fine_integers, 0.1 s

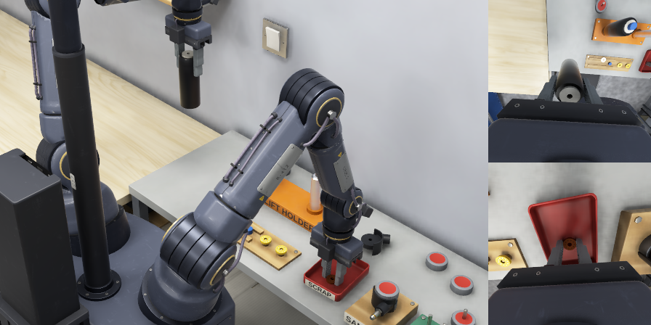R 420 -251 18, 0 0 -100, 0 -100 0, 26. L 443 236 353, 0 0 -100, -1 -100 0, 50. Base. Camera -648 -991 1240, 59 56 -58, 70 -72 1
42018,-25128,1838,-31412,35,31,2555,44256,23593,35289,31369,-105,-2,4970,0,0,0

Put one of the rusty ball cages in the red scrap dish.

41954,-25118,1777,-31419,31,22,3855,44231,23590,35386,31362,-106,-4,3979,-6,-8,1
